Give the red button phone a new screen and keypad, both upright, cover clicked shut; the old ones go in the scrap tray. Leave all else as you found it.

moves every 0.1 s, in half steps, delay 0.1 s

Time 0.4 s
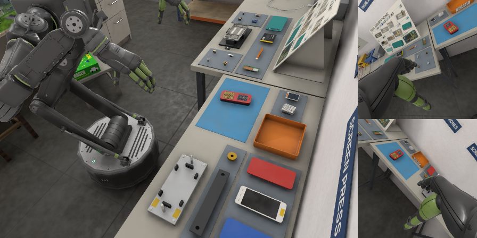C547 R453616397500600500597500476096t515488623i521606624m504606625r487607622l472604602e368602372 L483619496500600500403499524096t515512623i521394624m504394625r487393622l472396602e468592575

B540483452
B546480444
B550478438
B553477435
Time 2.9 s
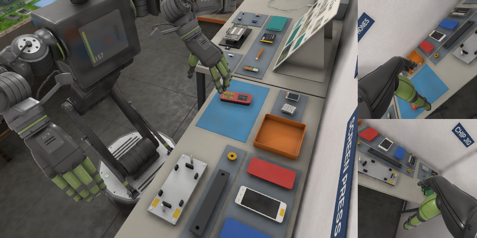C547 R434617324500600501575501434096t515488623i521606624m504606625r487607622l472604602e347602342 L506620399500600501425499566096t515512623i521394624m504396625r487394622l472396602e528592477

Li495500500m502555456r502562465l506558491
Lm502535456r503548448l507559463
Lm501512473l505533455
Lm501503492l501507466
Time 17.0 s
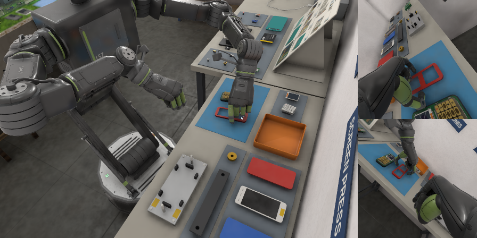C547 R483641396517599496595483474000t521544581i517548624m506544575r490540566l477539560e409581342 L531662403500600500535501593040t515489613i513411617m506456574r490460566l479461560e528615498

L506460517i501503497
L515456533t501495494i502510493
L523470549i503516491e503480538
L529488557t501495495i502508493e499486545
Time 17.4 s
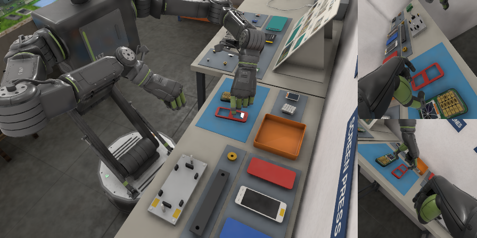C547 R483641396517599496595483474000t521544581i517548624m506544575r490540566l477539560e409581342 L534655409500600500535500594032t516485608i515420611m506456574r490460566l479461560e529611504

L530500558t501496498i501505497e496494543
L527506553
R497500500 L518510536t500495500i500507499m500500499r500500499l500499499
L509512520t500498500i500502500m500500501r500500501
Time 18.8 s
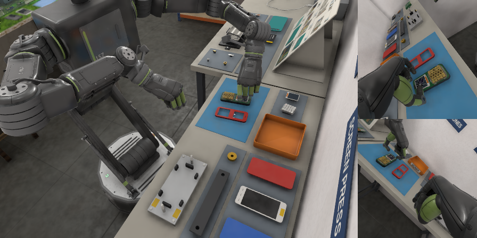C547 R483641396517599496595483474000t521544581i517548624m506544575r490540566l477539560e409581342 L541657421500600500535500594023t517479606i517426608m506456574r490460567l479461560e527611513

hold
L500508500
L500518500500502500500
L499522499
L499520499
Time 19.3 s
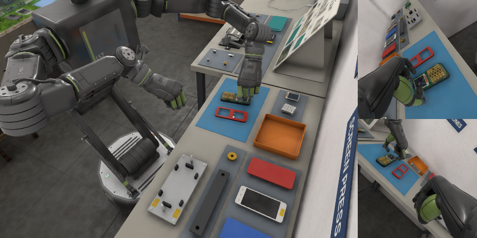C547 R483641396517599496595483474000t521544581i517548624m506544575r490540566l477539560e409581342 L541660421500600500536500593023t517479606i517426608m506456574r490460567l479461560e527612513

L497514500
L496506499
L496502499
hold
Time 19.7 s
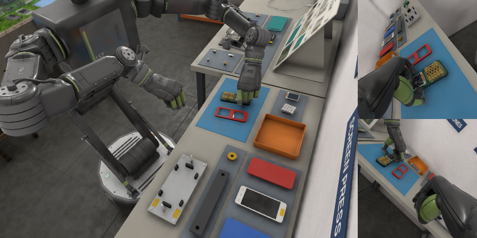C547 R483641396517599496595483474000t521544581i517548624m506544575r490540566l477539560e409581342 L541663421500600500536500593023t517479606i517426608m506456574r490460567l479461560e527613513

hold
Lt500495501i500505500
hold
Li500503500
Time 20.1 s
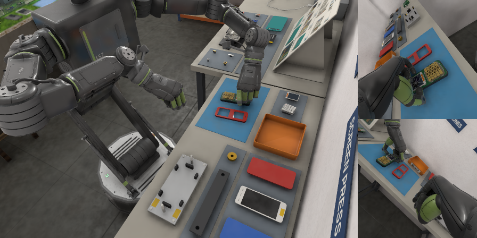C547 R483641396517599496595483474000t521544581i517548624m506544575r490540566l477539560e409581342 L541663421500600500536500593020t516478606i517428608m506456574r490460567l479461560e527613513

Lt500501500i500501499
Lt501498499i501504498m500500498r500500498l500499498
Lm500500497r500500497l500500497
L499498501t500496499m500500497
L499494501m500500497r500500497l500500498
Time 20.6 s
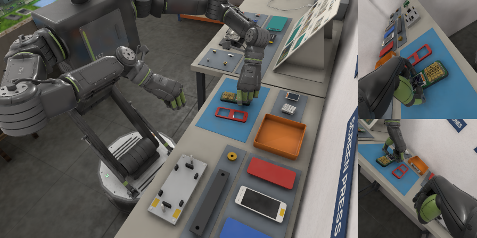C547 R483641396517599496595483474000t521544581i517548624m506544575r490540566l477539560e409581342 L541663421500600500536500593018t517477606i517431607m506456572r490460564l479461557e527613513

L497488500t500496499i500503499m500500497l500499498
L497480500t500496499i500504499m500500497r500500497
L497476500t501495499i501505499m500500497l500499498
L497476500t501494498i501506498m500500497r500499498l500499498
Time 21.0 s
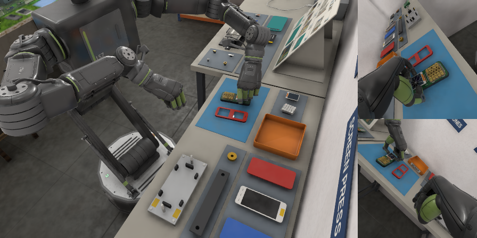C547 R483641396517599496595483474000t521544581i517548624m506544575r490540566l477539560e409581342 L541660421500600500536500593017t517476606i517431607m506456568r490460561l479460555e527612513

L497482500t500493498i501507498m500500497r500499498l500499498
Li501508497r500499498l500499498
Lt500492498i501509497m500499498r500499497l500499498
hold
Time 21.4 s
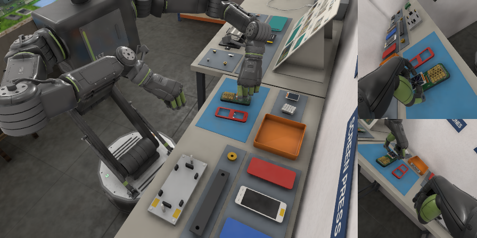C547 R483641396517599496595483474000t521544581i517548624m506544575r490540566l477539560e409581342 L541658421500600500536500593017t517476606i517431608m506456565r490459558l478459553e527611513

hold
L501480490500494500500m500500498r499499499l500500499
L505466477500488500500
L514466447500478500500
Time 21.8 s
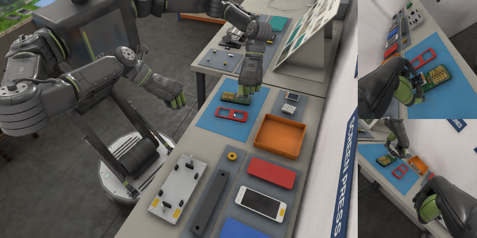C547 R483641396517599496595483474000t521544581i517548624m506544575r490540566l477539560e409581342 L542654419500600500532500595017t517476607i517432608m506455563r490458557l478458551e528610511

L523476417500468500500e512488432
L528484403499462499500
L531490400499460499500
L531496400500458500500
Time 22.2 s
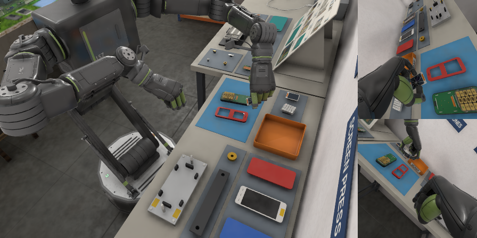C547 R483641396517599496595483474000t521544581i517548624m506544575r490540566l477539560e409581342 L548651399499600500506500600017t517476607i517432608m506455562r490458557l478458551e529609495

L531500397499458499500
L531508400500458497500
L528516406500460497500
L522530427499470499500
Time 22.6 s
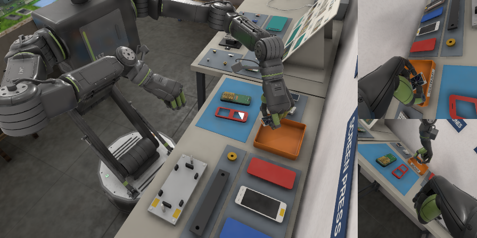C547 R483641396517599496595483474000t521544581i517548624m506544575r490540566l477539560e409581342 L555653378499600500475499597017t517476607i517432608m506455562r490458557l478458551e526607473

L514542453499480499500
L508544480e485510469
L501536496499496499500
L500522503
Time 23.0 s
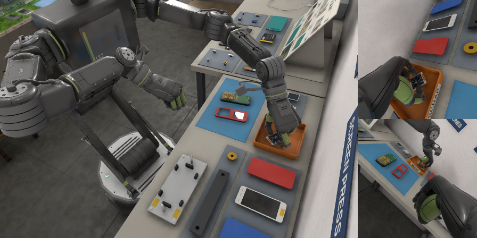C547 R483641396517599496595483474000t521544581i517548624m506544575r490540566l477539560e409581342 L557662371500600500466500594017t517476607i517432608m506455562r490458557l478458551e522609465

L497514503
L499508501
Lt499494498i501507497r500499499
Lt500498499i501502499
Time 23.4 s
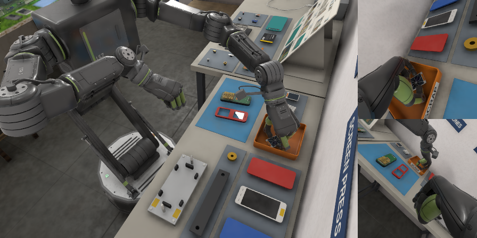C547 R483641396517599496595483474000t521544581i517548624m506544575r490540566l477539560e409581342 L557664371500600500466500594017t517476607i517432608m506455562r490458556l478458551e522611465

Lt500501500i500499500r500501500
Lt500504500i500497500r500501500
Lt499505500i499496500
Lt499503500i499496500m500501504r500500503l500501501
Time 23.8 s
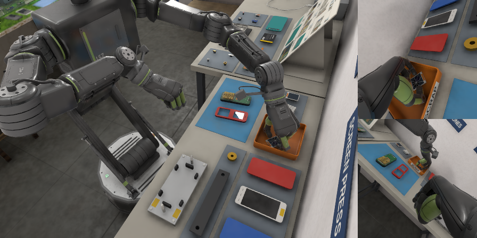C547 R483641396517599496595483474000t521544581i517548624m506544575r490540566l477539560e409581342 L557665371500600500466500594022t517479607i517429608m506455562r490458556l478458551e522611465

Lm500502507r500501504l500500503
Lm500502507r500503505l501501504
Lm500500506r500501506l501503504
Lm500499505l501502505
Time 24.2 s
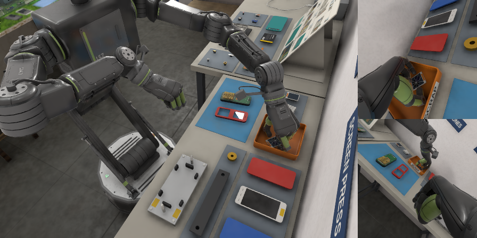C547 R483641396517599496595483474000t521544581i517548624m506544575r490540566l477539560e409581342 L557665371500600500466500594023t516480607i516427608m506457570r490461562l478460555e522611465

Lr500499503
Lr500500502
Lm500500501l500500501
Lr500500501
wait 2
L497498503
hold
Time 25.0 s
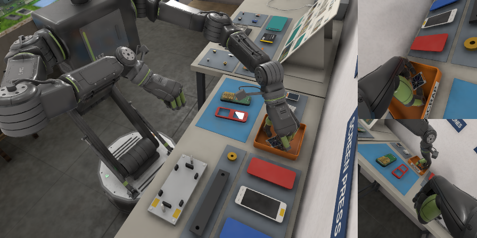C547 R483641396517599496595483474000t521544581i517548624m506544575r490540566l477539560e409581342 L557665371500600500466500594023t516480607i516427608m506457574r490460566l478461559e522611465

hold
hold
L499478501
L496458504500502500500t500502500i500498500
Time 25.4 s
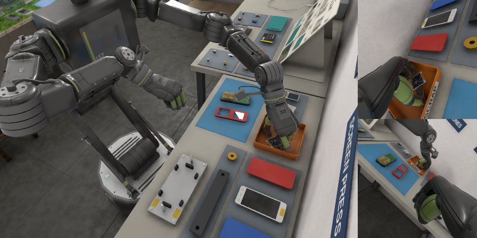C547 R483641396517599496595483474000t521544581i517548624m506544575r490540566l477539560e409581342 L557663371500600500466500594023t516480607i516427608m506457574r490460566l478461559e522610465

L487440523500510500500
L475438548501518499500i500498500
L464452571501524499500
L455472586500530500500
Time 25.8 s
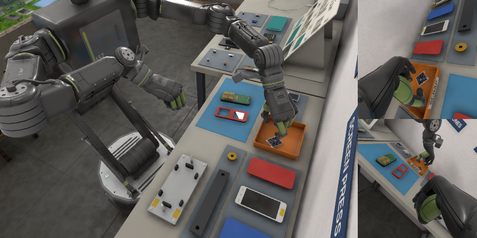C547 R483641396517599496595483474000t521544581i517548624m506544575r490540566l477539560e409581342 L553652380501600500477500597026t516482607i516424608m506457574r490460566l478461559e527607477

L451488594501534501500
L451494594501534501500e509502593
L451498594501534501500e503500590
L452502592501536501500e497502588
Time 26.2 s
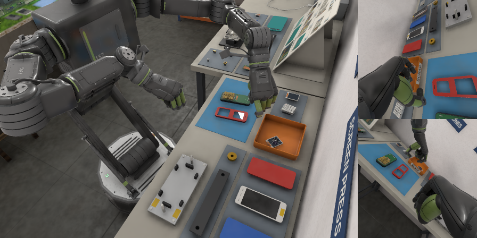C547 R483641396517599496595483474000t521544581i517548624m506544575r490540566l477539560e409581342 L543650400501600500502500600026t516482607i516424608m506457574r490460566l478461559e530608498

L451506591501534501500
L451508591501532501500
L455512586501530501500
L460520575501530501500
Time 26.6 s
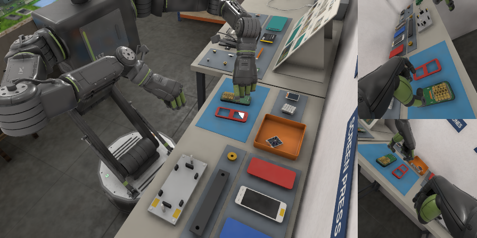C547 R483641396517599496595483474000t521544581i517548624m506544575r490540566l477539560e409581342 L533652419501600500526500597026t516482607i516424608m506457574r490460566l478461559e527608516

L472524548501522501500
L485524522501510501500
L495514506
L499504501500502500500
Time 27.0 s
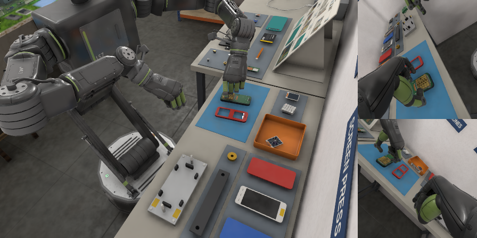C547 R483641396517599496595483474000t521544581i517548624m506544575r490540566l477539560e409581342 L529657426500600500536500593026t516482607i516424608m506457574r490460566l478461559e526609521

hold
hold
L496508499
L497518497
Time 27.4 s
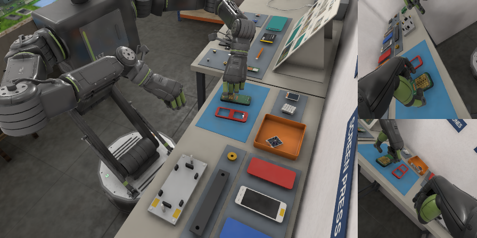C547 R483641396517599496595483474000t521544581i517548624m506544575r490540566l477539560e409581342 L529657426500600500536500593026t516482607i516424608m506457574r490460566l478461559e525610521

L497522497
L499520499
L497514500
L497508500
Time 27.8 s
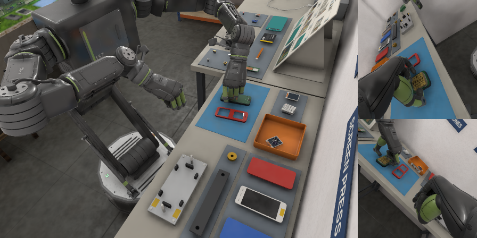C547 R483641396517599496595483474000t521544581i517548624m506544575r490540566l477539560e409581342 L529662426500600500536500593026t516482607i516424608m506457574r490460566l478461559e525611521

hold
hold
Lt500495500i500505500
hold
Li501505500
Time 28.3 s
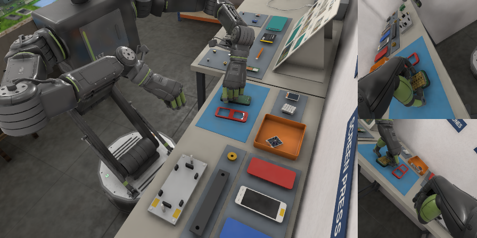C547 R483641396517599496595483474000t521544581i517548624m506544575r490540566l477539560e409581342 L529663426500600500536500593024t516480607i516426608m506457574r490460566l478461559e525612521

L497498500t500500499i500501499
Lt500497498i500504498m500500498r500500498l501500499
Lt501494498i501506498m500500497r500500497l501499497
Lm500500497
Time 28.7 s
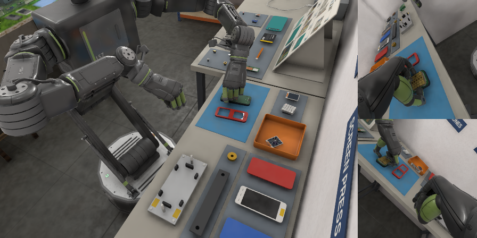C547 R483641396517599496595483474000t521544581i517548624m506544575r490540566l477539560e409581342 L529663426500600500536500593023t516480606i517428607m506457573r490460565l479461559e525612521

L497494500t501493498i501506498m500500497r500500497
L497490500t500494499i501505499m500500497r500500497l500500498
L497484500t500494499i501505499m500500497l500500498
L497480500i501506499m500500497r500500497l500499498
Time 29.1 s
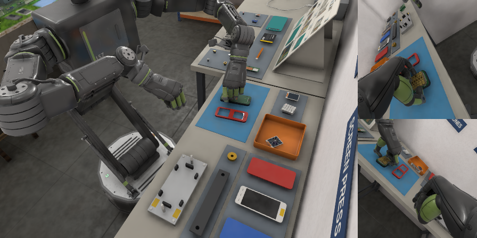C547 R483641396517599496595483474000t521544581i517548624m506544575r490540566l477539560e409581342 L529662426500600500536500593019t517477606i517430607m506456569r490460561l479460555e525611521

L497478500
L497478500t501494498i501507498m500500497r500499497l500499498
L497484500
hold
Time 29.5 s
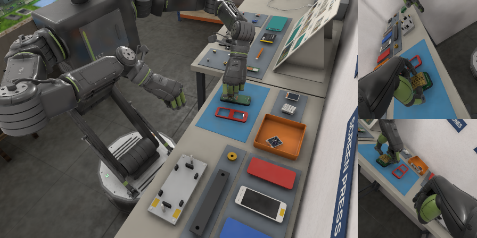C547 R483641396517599496595483474000t521544581i517548624m506544575r490540566l477539560e409581342 L529658426500600500536500593019t517478607i517430608m506456566r490459558l478459553e525610521

Lt500493498m500499498r500499498l500499498
hold
hold
Lm500499499r500498499
L499498499
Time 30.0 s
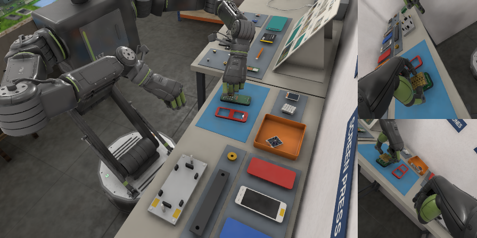C547 R483641396517599496595483474000t521544581i517548624m506544575r490540566l477539560e409581342 L529657426500600500536500593020t517477607i517430608m506455563r490457556l478458551e525610521

L497498497
hold
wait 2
L504484493500494500500
L513470480500488500500e508486483
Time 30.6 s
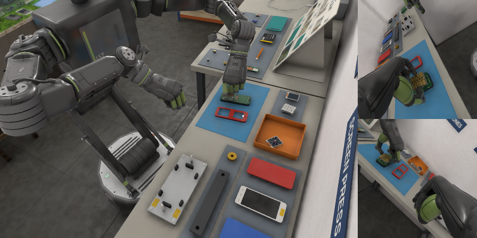C547 R483641396517599496595483474000t521544581i517548624m506544575r490540566l477539560e409581342 L529657426500600500536500593020t517477607i517430608m506455563r490457556l478458551e526610520

L531470458500480500500
L547478438500474500500
L557484425500472500500
L561488420499468499500
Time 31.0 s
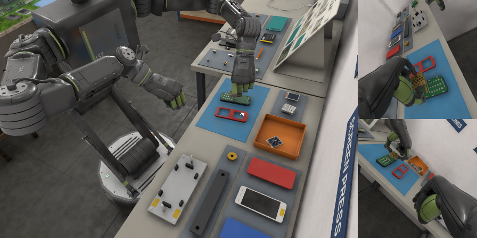C547 R483641396517599496595483474000t521544581i517548624m506544575r490540566l477539560e409581342 L538652415499600500520500598020t517477607i517430608m506455563r490457556l478458551e529609509

L561492420499466499500
L561494420499466499500e506490415
L561498420500466497500
L563502422500466497500
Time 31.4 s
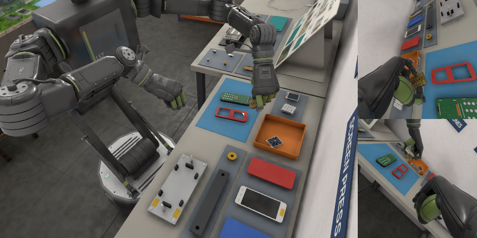C547 R483641396517599496595483474000t521544581i517548624m506544575r490540566l477539560e409581342 L552651397499600500495500600020t517477607i517430608m506455563r490457556l478458551e530607490

L560510422499466499500
L557518427499468499500
L545530443500474497500
L530540462500482497500
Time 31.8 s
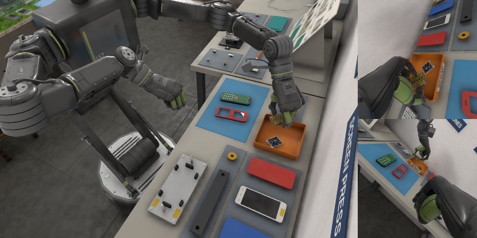C547 R483641396517599496595483474000t521544581i517548624m506544575r490540566l477539560e409581342 L564655381499600500472499596020t517477607i517430608m506455563r490457556l478458551e525607470

L515540481
L504532496
L500522503
L499514501
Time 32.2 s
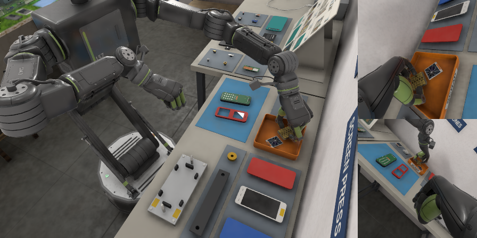C547 R483641396517599496595483474000t521544581i517548624m506544575r490540566l477539560e409581342 L568663377500600500466500594020t517477607i517430608m506455563r490457556l478458551e522610465

hold
L496502502t501495498i500505498
L496500502500498500500t500498499i500502499
Lt500501500i500499500
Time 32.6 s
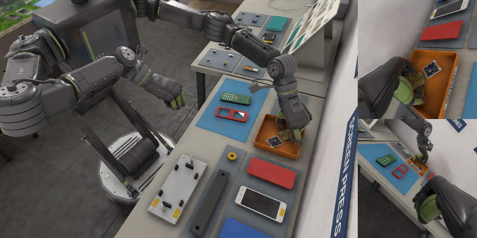C547 R483641396517599496595483474000t521544581i517548624m506544575r490540566l477539560e409581342 L567664377500600500466500594020t517478607i517430607m506455563r490457556l478458551e522611465

Lt499503500i500497500
Lt499504500i500496500
L499498501i500496500m500501502r500501502l500501501
Lm500502506r500502504l500502504
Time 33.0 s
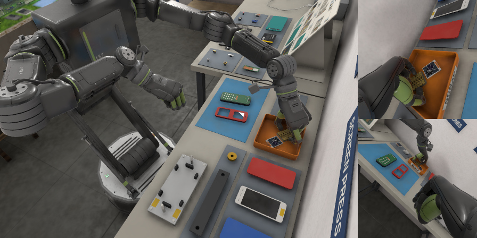C547 R483641396517599496595483474000t521544581i517548624m506544575r490540566l477539560e409581342 L568665377500600500466500594025t516481607i517427607m506455563r490457556l478458551e522611465

Li499499500m500502507r500503505l501503504
Lm500501507r500502506l501501505
Lt500499499m500500506r500500504
Lr500500504l500500503
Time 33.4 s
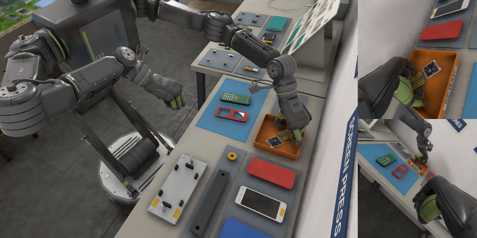C547 R483641396517599496595483474000t521544581i517548624m506544575r490540566l477539560e409581342 L568665377500600500466500594025t516482607i516426607m506457571r490460562l479461556e522611465

hold
Ll500500502
Lr500500502
hold
L497498503
hold
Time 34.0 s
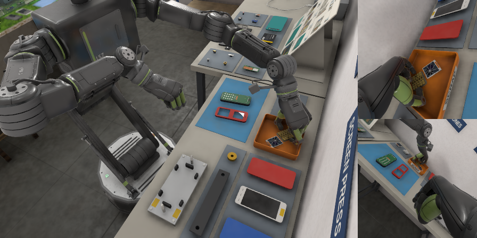C547 R483641396517599496595483474000t521544581i517548624m506544575r490540566l477539560e409581342 L568665377500600500466500594024t516481606i516426607m506457574r490460566l478460559e522611465

hold
L497496503
hold
hold
L497480500
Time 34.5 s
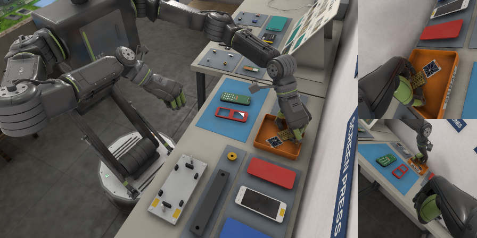C547 R483641396517599496595483474000t521544581i517548624m506544575r490540566l477539560e409581342 L568664377500600500466500594024t516481606i516426607m506457574r490460566l478460559e522611465

L499462504t499506503i499494503
L505444518500492500500t499507504i499494504e515468522
L513438539500482500500e523468543
L523452563500470500500e525478561
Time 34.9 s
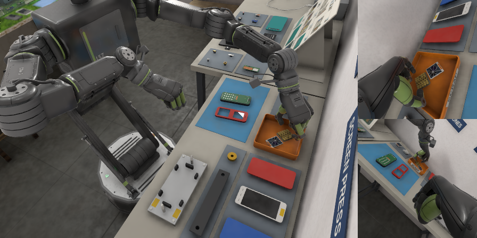C547 R483641396517599496595483474000t521544581i517548624m506544575r490540566l477539560e409581342 L569656380500600500462500592033t515486609i515420611m506457574r490460566l478460559e526605471

L532474580499462501500
L538488588499458501500
L538494588500458500500
L537500587500458500500
